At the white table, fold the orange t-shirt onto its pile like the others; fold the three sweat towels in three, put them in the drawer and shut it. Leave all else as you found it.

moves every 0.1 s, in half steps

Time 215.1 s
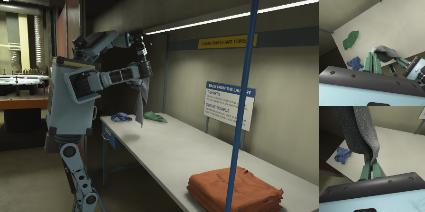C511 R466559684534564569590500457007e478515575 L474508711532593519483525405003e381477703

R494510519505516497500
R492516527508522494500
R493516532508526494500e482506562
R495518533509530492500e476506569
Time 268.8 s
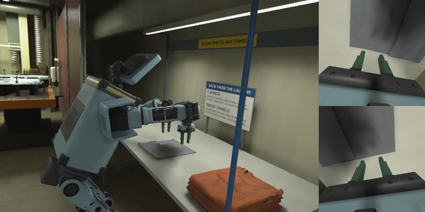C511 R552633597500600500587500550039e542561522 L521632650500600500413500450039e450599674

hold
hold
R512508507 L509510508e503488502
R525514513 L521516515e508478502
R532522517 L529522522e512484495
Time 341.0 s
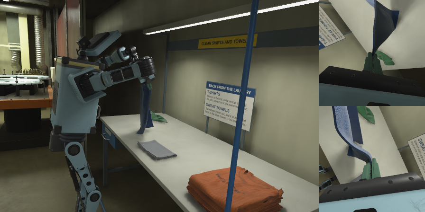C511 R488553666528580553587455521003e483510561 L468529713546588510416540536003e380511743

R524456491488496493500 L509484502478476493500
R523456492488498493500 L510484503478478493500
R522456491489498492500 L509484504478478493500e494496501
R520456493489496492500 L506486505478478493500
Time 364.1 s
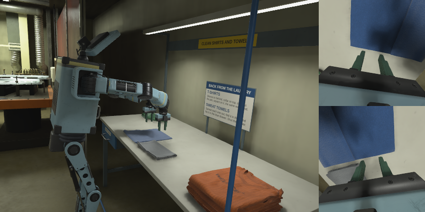C511 R514633661500600500589500546040e480549598 L485632715500600500411500455040e408568714

Re524498486 Le498522527
R502496501501500498500e531496483 L500494500e497528536
R503494502e532498484 Le498530538
Re534502483 Le501534538
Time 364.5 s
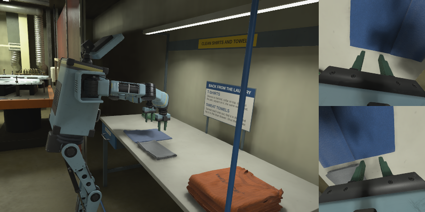C511 R514633661500600500589500546040e486549595 L485632716500600500411500455040e408574721

Re534508483 Le504538537
Re534510483 Le505542535
Re529514482 Le507542532
Re525518485 L500496500e509542528
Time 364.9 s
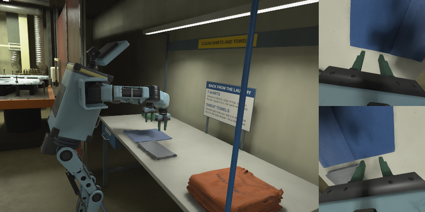C511 R514633661500600500589500546040e493552592 L485632716500600500411500455040e409583728

R500496500e522518487 L500498500e509540524
Re519520488 Le509538519
R500500500e515522490 L500500500e511534516
Re512522491 Le511534513
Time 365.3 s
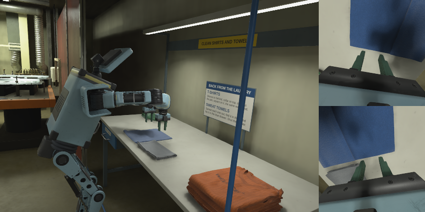C511 R514633661500600500589500546040e497556589 L485632716500600500411500455040e411592733

Re511522493 Le512532512
R498500499e509520493 L500500500e511526509
Re506518494 L500502500e508522507
Re504514498 Le507518504
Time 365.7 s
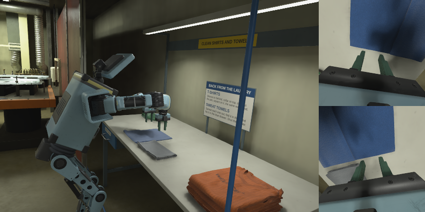C511 R514633660500600500589500546040e499560587 L485632716500600500411500455040e413598735

R500504500e503514499 L500504500e505516503
Re503512499 Le505512503
hold
hold
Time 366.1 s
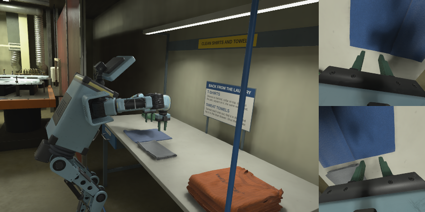C511 R514633661500600500589500546040e500563587 L485632716500600500411500455040e413600736

hold
hold
R513510505 L510512506e503492502
R528516512 L522518513e509482501
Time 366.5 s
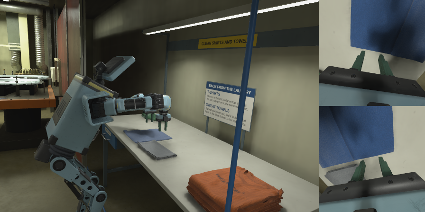C511 R515634661500600500589500546040e500563587 L486633716500600500411500455040e414599736

R535522516499502502500 L530522520
R536524517 L533524519500498500500
R536528517 L533532519
R536532517 L534534520
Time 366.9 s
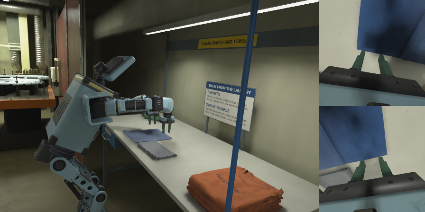C511 R523639664499600500589501545040e499568593 L493638720500600500411500454040e417597733

R535534519 L534534520
R534536518 L531536518
R530538516 L529538517500500500500
R524540514500500500500 L526538515
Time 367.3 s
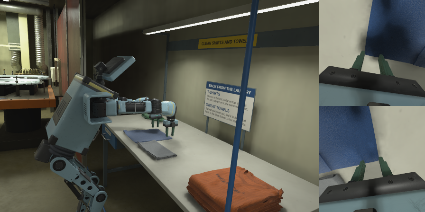C511 R531647668499600500589501545040e497574601 L500647724499600499411499454040e422596726

R514538511 L515534509
R506532506 L505532503
R502518501 L502520501
R500510500 L500508500
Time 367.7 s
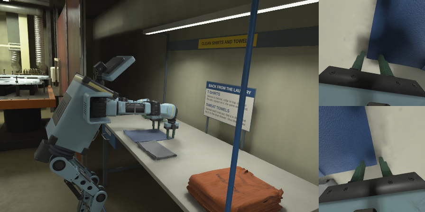C511 R532652669499600500589501545040e495579605 L502651725500600500411500454040e424596723

hold
hold
R498510499500500500495 L498510499500500500496
R497510498500500500490 L497510498500500500491
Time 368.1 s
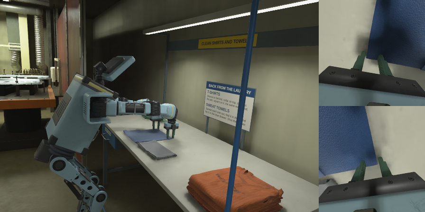C511 R532652669499600500589501545031e495579605 L501651725500600500411500455031e424596723

R497510498 L497510498
R498510496501500498495 L496510500500500500494
R496510495 L494510499
R496510495498500499495 L494510499500500500495
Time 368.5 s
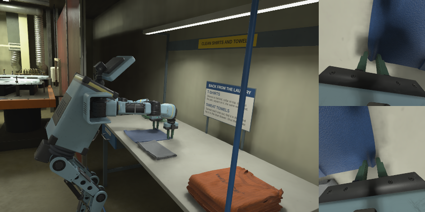C511 R531652669499600500589501545020e496578603 L500651724500600500411500455020e423597724

R495510497 L495510497
R495510497500500500495 L497510498500500500496
R496510495500500500500 L494510499
R496510495500500500495 L494510499502498501495
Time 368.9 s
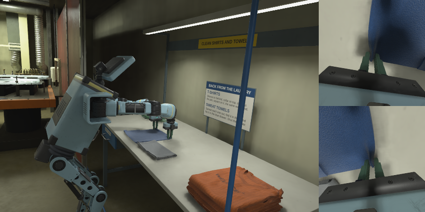C511 R530652668499600500589501545010e496578603 L500651724500600500411500455010e422598725

R495510497 L494510499
R495510497498500499497 L494510499499500502497
R496510495 L492510498
R496510495
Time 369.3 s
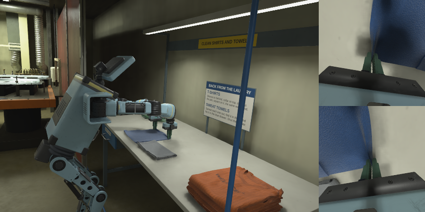C511 R529652668500600500589500545005e496577602 L499651724500600500411500455006e421598726

R496510495 L495510497
R496510495 L493510496
R496510495499500502490
hold
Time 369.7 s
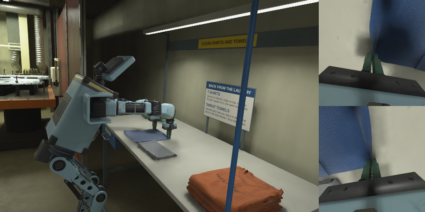C511 R528652667499600500589501545004e497577601 L498651723500600500411500454006e421599727

L497510501
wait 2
R497492498 L496492500
R493474496498500503500 L494472499500500504500
R491456495497500505500 L492456498497500505500
